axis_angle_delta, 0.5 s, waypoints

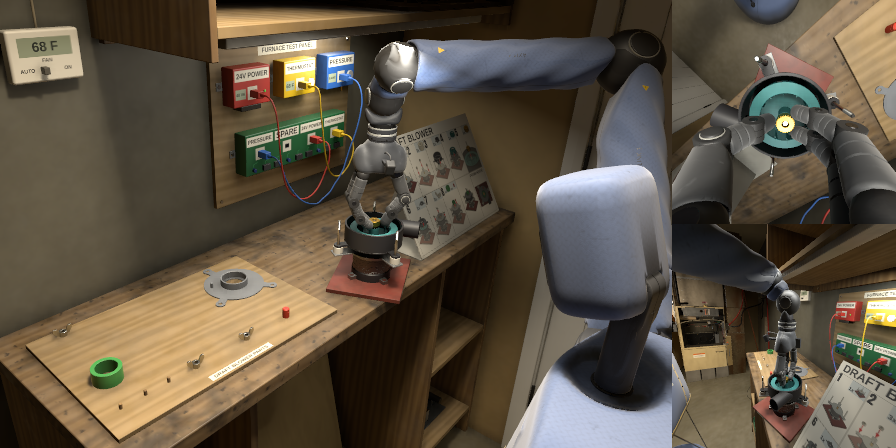R 627 -336 149, 0 1 -100, 67 74 0, 19, tips 0 -23 176, 15 18 178, -15 20 177. Base. Camera -30 583 654, 58 -70 -42, -76 -65 4

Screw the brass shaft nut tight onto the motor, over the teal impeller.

position: 0.2 -0.1 0.0; rotation: 0.00 -0.01 1.00 56.1; gripper: 2.2; thumb: 0.0 0.0 0.0; index: 0.0 0.4 0.0; middle: 0.0 0.1 0.0
base: 0.0 0.0 0.0
